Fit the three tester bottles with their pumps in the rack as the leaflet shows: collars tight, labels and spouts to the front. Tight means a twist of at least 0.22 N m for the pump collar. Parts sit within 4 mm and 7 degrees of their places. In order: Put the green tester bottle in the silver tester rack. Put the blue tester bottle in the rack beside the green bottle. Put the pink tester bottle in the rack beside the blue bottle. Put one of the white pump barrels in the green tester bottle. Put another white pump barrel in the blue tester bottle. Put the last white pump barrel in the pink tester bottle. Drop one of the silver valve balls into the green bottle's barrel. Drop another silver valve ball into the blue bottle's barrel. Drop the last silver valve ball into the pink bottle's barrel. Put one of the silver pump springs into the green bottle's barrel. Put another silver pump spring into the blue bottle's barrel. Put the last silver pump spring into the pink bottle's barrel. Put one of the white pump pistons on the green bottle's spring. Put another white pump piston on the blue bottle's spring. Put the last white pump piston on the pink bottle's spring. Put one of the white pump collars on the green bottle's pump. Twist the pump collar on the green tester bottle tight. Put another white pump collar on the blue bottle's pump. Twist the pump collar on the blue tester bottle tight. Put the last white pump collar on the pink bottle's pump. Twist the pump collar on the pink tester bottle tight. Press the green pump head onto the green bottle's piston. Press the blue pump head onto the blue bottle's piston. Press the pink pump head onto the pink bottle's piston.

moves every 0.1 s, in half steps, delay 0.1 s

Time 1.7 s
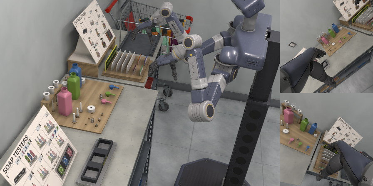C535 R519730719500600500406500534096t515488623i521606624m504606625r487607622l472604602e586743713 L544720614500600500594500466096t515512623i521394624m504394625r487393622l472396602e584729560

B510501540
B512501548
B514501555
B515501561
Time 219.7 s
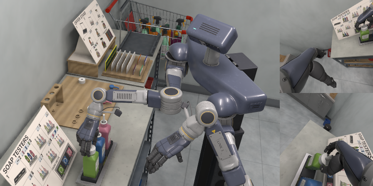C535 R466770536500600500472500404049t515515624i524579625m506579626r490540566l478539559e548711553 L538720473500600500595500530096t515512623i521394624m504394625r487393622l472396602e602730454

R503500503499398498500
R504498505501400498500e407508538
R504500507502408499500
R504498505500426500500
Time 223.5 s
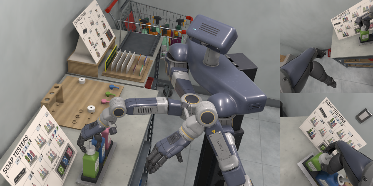C535 R466770536500600500401500486034t515521624i524571625m506571625r490543556l478542551e569719552 L538720473500600500595500530096t515512623i521394624m504394625r487393622l472396602e602730454

R501498504500518500500
R501498504500510500500
R501498504500504500500
Rt505517496
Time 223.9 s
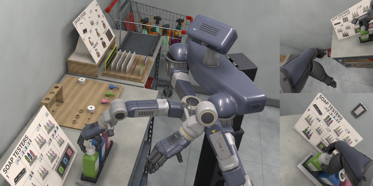C535 R466770536500600500400500498034t514521624i524570625m506571625r490543556l478542551e569721553 L538720473500600500595500530096t515512623i521394624m504394625r487393622l472396602e602730454

hold
R501498504500502500500
R501500504500510500500
R502500501500518500500
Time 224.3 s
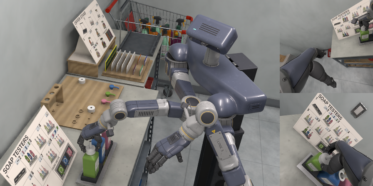C535 R466770536500600500400500499034t515521624i524571625m506571625r490543556l478542551e569721553 L538720473500600500595500530096t515512623i521394624m504394625r487393622l472396602e602730454

R502498501500520500500
R501498504500520500500
hold
hold
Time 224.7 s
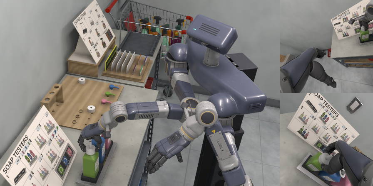C535 R466770536500600500401500513034t513521624i525570625m506571625r490543556l478542551e568724553 L538720473500600500595500530096t515512623i521394624m504394625r487393622l472396602e602730454

Rt507517496
hold
R501498504498504501500
R501498502498512501500e496496499
R502498501500520500500t508517496i498491498m499491497
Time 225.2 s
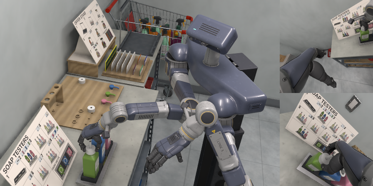C535 R466770536500600500401500516034t513521624i525570625m506571625r490543556l478542551e568724553 L538720473500600500595500530096t515512623i521394624m504394625r487393622l472396602e602730454

R503498503500522500500
R501498504500518500500
R501498504500512500500t510517496
hold
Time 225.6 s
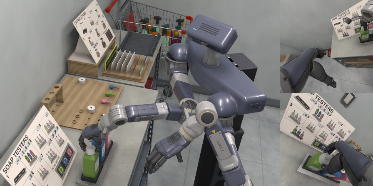C535 R466770536500600500404500528034t512521624i525570625m506571625r490543556l478542551e567725553 L538720473500600500595500530096t515512623i521394624m504394625r487393622l472396602e602730454

R501498504
hold
R501498504500500500500t509513498i498494499m500493498
R501498504499492498500t503505500i499498500m500498500
R501498502499484498500t500499500i500501500m500501500
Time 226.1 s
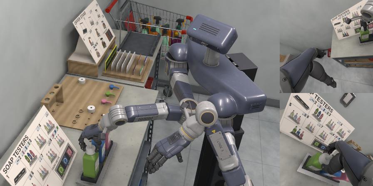C535 R466770536500600500404500527035t513521624i525570625m506571625r490543556l478542551e567725553 L538720473500600500595500530096t515512623i521394624m504394625r487393622l472396602e602730454

R502500501500484500500t500498500i500502500m500502500
R503500503501488502500t500497500i500503500m500503500
R503498503500494500500t500496500i500504500m500504500
Rt501493500i500509500m500509500r500498504l500499504
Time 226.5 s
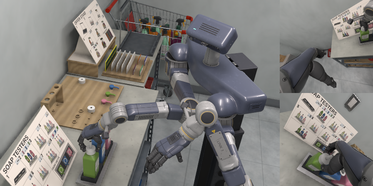C535 R466770536500600500401500517041t512518624i525573625m506574626r490543556l478542551e568724553 L538720473500600500595500530096t515512623i521394624m504394625r487393622l472396602e602730454

Rt502495500i499508500r500499503l500499503
R501500502r500498506l501498505
Rr500499504l500500503
Rr500500504l500501503
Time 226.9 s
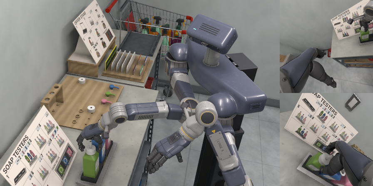C535 R466770536500600500401500517054t514513624i524581626m506582626r490541561l478540555e568724553 L538720473500600500595500530096t515512623i521394624m504394625r487393622l472396602e602730454

R501492504r500500502l500500502
R501464504t501500500r500500502e501474498
R501434504r500500502
R503420503r500500502l501500501
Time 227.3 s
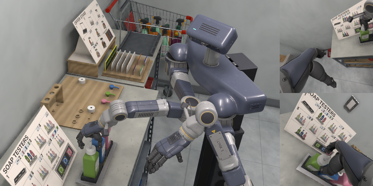C535 R466765536500600500401500517055t515512624i524582626m506582626r490541564l478540558e568722552 L538720473500600500595500530096t515512623i521394624m504394625r487393622l472396602e602730454

R501422510500498500500r500499501
R498436534r500499501
R494456564l500499501
R492480592e496496499
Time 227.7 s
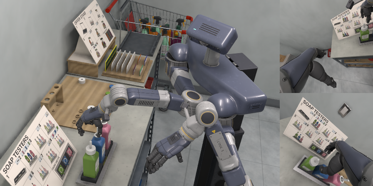C535 R466749541500600500401500516055t515512624i524582626m506582626r490540566l479540559e567714552 L538720473500600500595500530096t515512623i521394624m504394625r487393622l472396602e602730454

R489500612500498500500
R487514619
R489524618500498500500e477492499
R488530616500498500500e468486499
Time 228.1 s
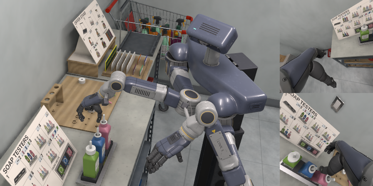C535 R463750565500600500401500515055t515512624i524582626m506582626r490540566l478539559e565713552 L538720473500600500595500530096t515512623i521394624m504394625r487393622l472396602e602730454

R488532616500498500500
R488534616
R490538614500498500500
R490542614500496500500e420496511
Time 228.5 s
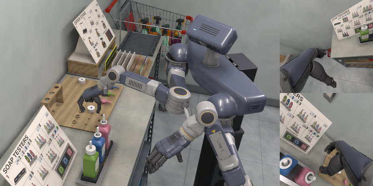C535 R460758590500600499401501514055t515512624i524582626m506582626r490540566l478539559e555710552 L538720473500600500595500530096t515512623i521394624m504394625r487393622l472396602e602730454

R490544614e411502518
R489544612501498502500e405518526
R489546612e400528536
R491550611500498500500e398528545
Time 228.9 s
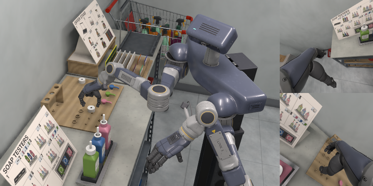C535 R457768615500600499401500512055t515512624i524582626m506582626r490540566l478539559e535712556 L538720473500600500595500530096t515512623i521394624m504394625r487393622l472396602e602730454

R491552609500496500500e402534556
R490552607e409544565
R489556603e417542572
R491558597e430540573
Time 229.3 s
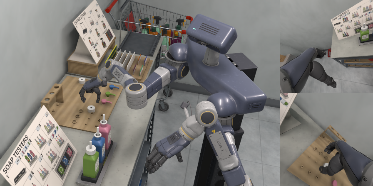C535 R454780639500600500400500510055t515512624i524582626m506582626r490540566l478539559e513719569 L538720473500600500595500530096t515512623i521394624m504394625r487393622l472396602e602730454

R494556587501498502500e444542571
R495554568e461540559
R496550549e476532545
R500540527
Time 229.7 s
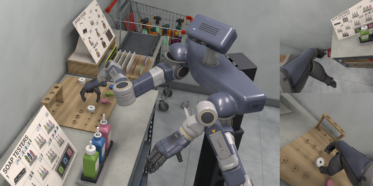C535 R452793656500600499400500509055t515512624i524582626m506582626r490540566l478539559e500728584 L538720473500600500595500530096t515512623i521394624m504394625r487393622l472396602e602730454

R503530510
R502516501
R500504500
hold
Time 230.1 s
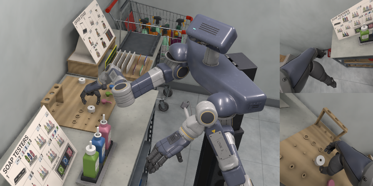C535 R452798658500600500400500509055t515512624i524582626m506582626r490540566l478539559e498732588 L538720473500600500595500530096t515512623i521394624m504394625r487393622l472396602e602730454

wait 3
R502500501
hold
hold
R501524504t500505500i500495500m500494499
R501546504499500498500
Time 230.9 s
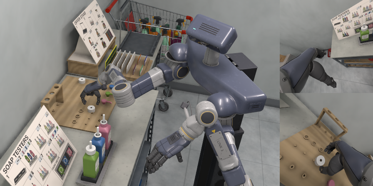C535 R452799658499600500400500509055t515512624i524581626m506582626r490540566l478539559e499733588 L538720473500600500595500530096t515512623i521394624m504394625r487393622l472396602e602730454

R501548504t500505500i500495500m500495500e502522508
R501536502t500504500i500495500m500495500e502514506
R501520502t500504500i500495500m500495500
Ri500495500m500495500
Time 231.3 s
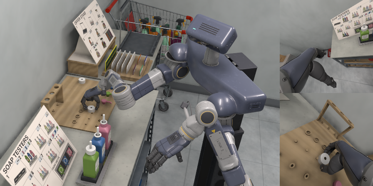C535 R452808658501600499400501509041t515518624i524574626m506574625r490540566l478539559e499737589 L538720473500600500595500530096t515512623i521394624m504394625r487393622l472396602e602730454

Rt500504500i500494500m500495500
Rt500499500i500499500m500495500
Rt500503499i500498499m500499499
Rt501511498i499495498m500497498r500501498l500500498
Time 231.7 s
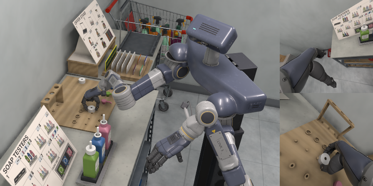C535 R452808658501600500400501509038t515518624i524571626m506570626r490540566l478539559e499738590 L538720473500600500595500530096t515512623i521394624m504394625r487393622l472396602e602730454

Rt501518497i499492499m500495498r500500497l501500497
Rt501518496i499492498m500493498r500500497
Ri499490498r500500497l501501497
Rm500492498r500500497
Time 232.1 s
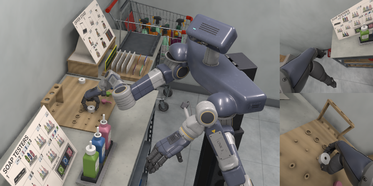C535 R452808658501600500400501509035t515521624i524571625m506570625r490540563l479539557e499738589 L538720473500600500595500530096t515512623i521394624m504394625r487393622l472396602e602730454

R502494501500498500500r500500497l500501498
R503466495500492500500r500500497l500500498
R504436486500482500500e495472491
R508418462500462500500t502517497r500501497l500501498e496464487
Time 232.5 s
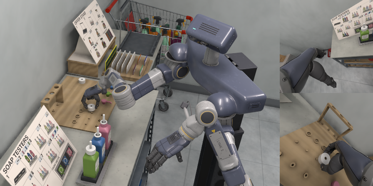C535 R452803657501600500400501504035t515521624i524571625m506570625r490540560l479540554e499737589 L538720473500600500595500530096t515512623i521394624m504394625r487393622l472396602e602730454

R511414438500446500500e501468483
R515420425500436500500e506478484
R517430422498430499500r499501499l500501499e504480486
R515440425498426499500e502482491
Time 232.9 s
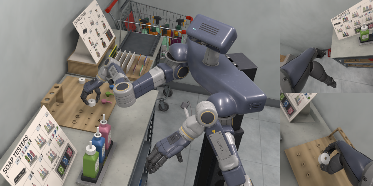C535 R455785643500600501407500463035t515521624i524571625m506570625r490541557l478541552e500730585 L538720473500600500595500530096t515512623i521394624m504394625r487393622l472396602e602730454

R513448425498426499500e502488493
R514454427498426499500r500501499e501468489
R514456429498426499500e499430488
R513458430498426499500e502406487 Le502500499
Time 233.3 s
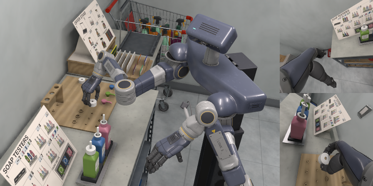C535 R458774626500600500441501419035t515521624i524571625m506570625r490542556l478542551e500725582 L538720473500600500595500530096t515512623i521394624m504394625r487393622l472396602e602730454

R513460430500426500500e511402486
R513460431500428500500e516404491
R513462431498428499500e518408499
R513464430498428499500e521414502
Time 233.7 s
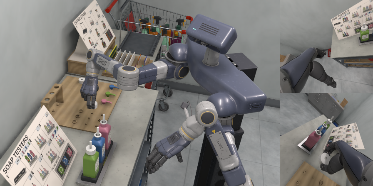C535 R460765610500600500494500400035t515521624i524571625m506570625r490542556l478542551e503704580 L538720473500600500595500530096t515512623i521394624m504394625r487393622l472396602e603730454

R513464430500428500500e525434499
R514464429500428500500e524466489
R516466427499428498500e521480487
R516468420499428498500e521482487
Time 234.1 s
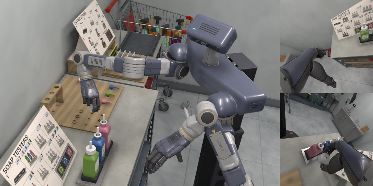C535 R463757594500600500548500412035t515521624i524571625m506570625r490542556l478542551e508690578 L538720473500600500595500530096t515512623i521394624m504394625r487393622l472396602e603730454

R515470425498434501500
R511480453498458501500
hold
hold
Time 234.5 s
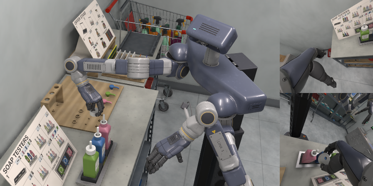C535 R466752580500600500579500438035t515521624i524571625m506570625r490542556l478542551e513688575 L538721473500600501595500530096t515512623i521394624m504394625r487393622l472396602e603730454

R499500504
hold
hold
R503498489500512500500
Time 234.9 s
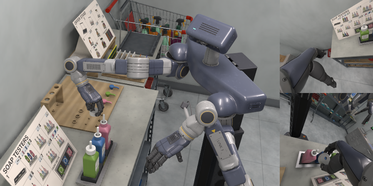C535 R465752580500600500578500438035t515521624i524571625m506570625r490542556l478542551e512688575 L538720473500600500595500530096t515512623i521394624m504394625r487393622l472396602e603730454

R503498476500526500500e512510484
R503498460500530500500e517524474
R501498448500530500500e521524473
R499496442500528500500e524520474
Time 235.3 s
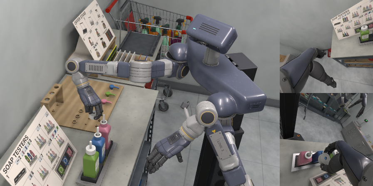C535 R465752573501600500566500425035t515521624i524571625m506570625r490542556l478542551e515690572 L538720473500600500595500530096t515512623i521394624m504394625r487393622l472396602e603730454

R499496442500526500500e524520476
R501498448498520501500e522514481
R502498458499514502500
R502498472499508502500
